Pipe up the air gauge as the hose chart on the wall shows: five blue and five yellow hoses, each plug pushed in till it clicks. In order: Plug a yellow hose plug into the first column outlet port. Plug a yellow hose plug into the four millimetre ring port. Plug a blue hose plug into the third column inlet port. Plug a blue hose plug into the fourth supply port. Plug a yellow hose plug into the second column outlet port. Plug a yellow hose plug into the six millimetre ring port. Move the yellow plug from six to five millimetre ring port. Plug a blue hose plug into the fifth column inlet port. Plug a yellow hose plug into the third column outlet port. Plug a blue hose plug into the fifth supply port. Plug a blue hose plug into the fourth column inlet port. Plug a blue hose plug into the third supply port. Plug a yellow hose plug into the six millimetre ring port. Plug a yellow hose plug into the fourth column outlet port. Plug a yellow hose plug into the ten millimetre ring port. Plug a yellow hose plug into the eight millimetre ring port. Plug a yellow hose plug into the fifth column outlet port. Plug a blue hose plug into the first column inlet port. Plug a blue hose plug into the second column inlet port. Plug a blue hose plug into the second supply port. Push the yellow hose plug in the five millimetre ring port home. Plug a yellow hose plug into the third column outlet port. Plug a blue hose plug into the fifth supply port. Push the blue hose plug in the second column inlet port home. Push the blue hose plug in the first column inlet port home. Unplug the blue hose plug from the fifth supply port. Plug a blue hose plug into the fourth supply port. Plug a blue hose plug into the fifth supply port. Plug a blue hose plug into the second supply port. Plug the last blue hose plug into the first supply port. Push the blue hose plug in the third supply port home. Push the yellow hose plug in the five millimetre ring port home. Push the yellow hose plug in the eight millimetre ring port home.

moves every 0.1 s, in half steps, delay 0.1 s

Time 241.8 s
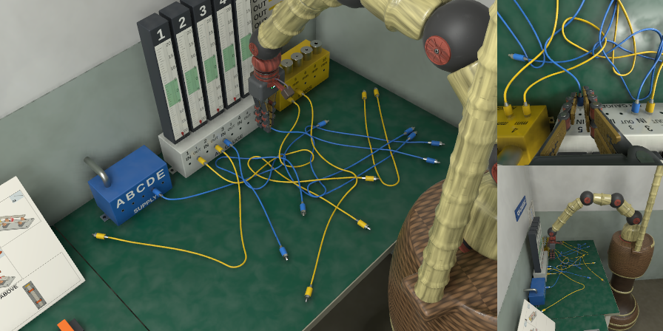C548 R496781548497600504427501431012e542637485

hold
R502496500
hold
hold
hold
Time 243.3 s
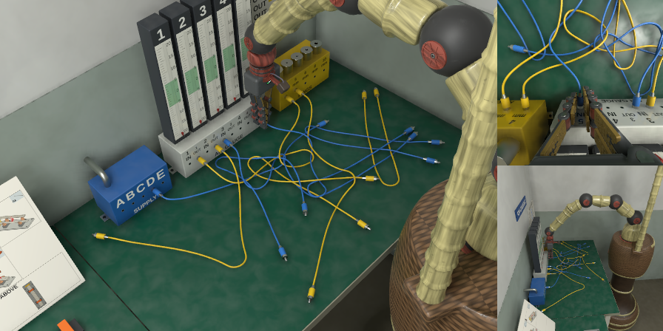C548 R493781552498600501429499430012e541641488

R499492504
R506494497
R505494495
R506494497
hold
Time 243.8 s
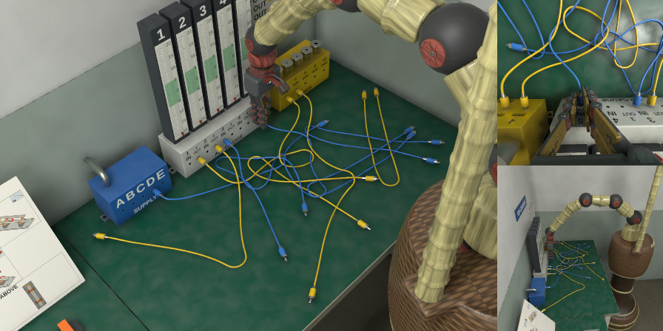C548 R493781552496600503429499430012e541640487

R506494497
hold
hold
hold
hold
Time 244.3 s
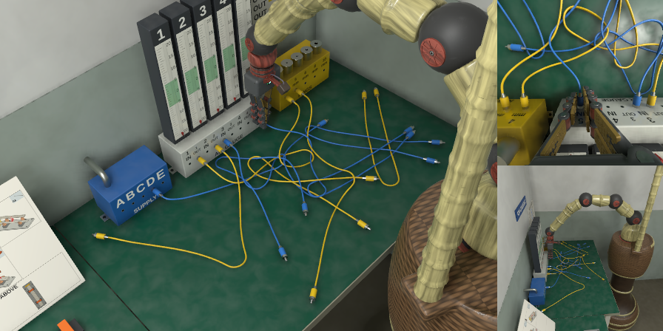C548 R493781552496600503429499430012e541640487

R506494497500502500510
R506494497500502500506
hold
hold
hold
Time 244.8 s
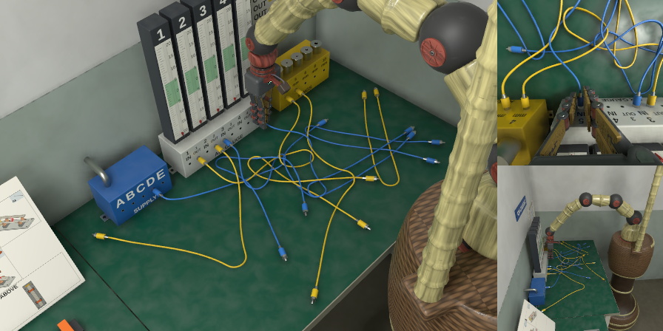C548 R494781552496600503428499430018e541639487

hold
hold
hold
hold
hold
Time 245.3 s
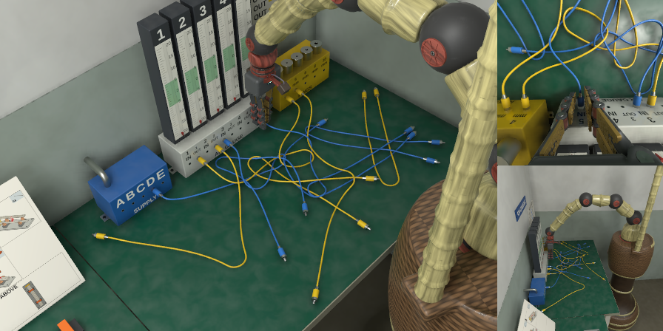C548 R493781552496600503428499430018e541639487

hold
hold
hold
hold
hold
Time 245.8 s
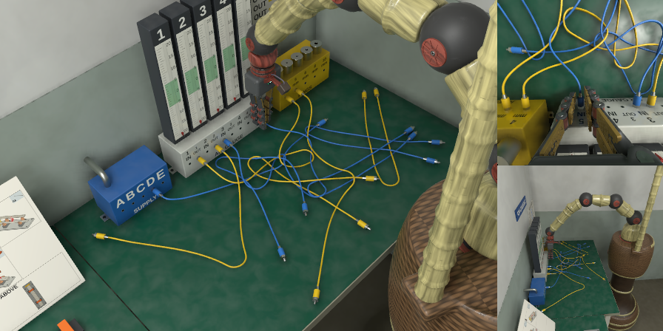C548 R494781552496600503428499430018e541639487

hold
hold
hold
hold
hold
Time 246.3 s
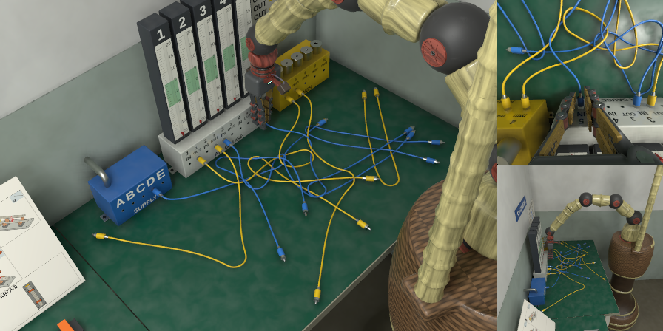C548 R494781552496600503428499430018e541639487

hold
hold
hold
hold
hold
